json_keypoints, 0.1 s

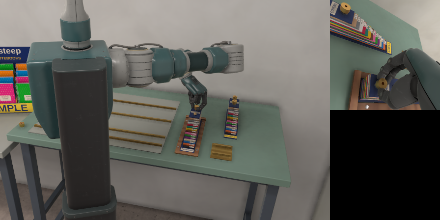R 374 -486 79, 0 0 -100, -74 -67 0, 11, tips 11 33 123, 25 60 125, 7 59 125, -10 41 56, -22 42 51. Base. Camera -854 7 768, 84 -24 -48, -25 -97 4
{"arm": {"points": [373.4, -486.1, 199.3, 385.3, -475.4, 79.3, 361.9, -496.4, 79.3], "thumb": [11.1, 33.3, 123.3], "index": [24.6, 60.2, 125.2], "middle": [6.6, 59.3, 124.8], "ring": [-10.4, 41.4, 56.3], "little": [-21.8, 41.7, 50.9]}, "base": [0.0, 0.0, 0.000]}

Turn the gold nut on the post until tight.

{"arm": {"points": [372.9, -487.7, 198.2, 382.9, -483.9, 78.2, 363.6, -489.0, 78.1], "thumb": [21.0, 48.1, 118.4], "index": [22.0, 51.7, 122.3], "middle": [6.2, 54.2, 122.5], "ring": [-10.5, 42.5, 55.7], "little": [-21.4, 41.7, 50.7]}, "base": [0.1, 0.1, -0.001]}
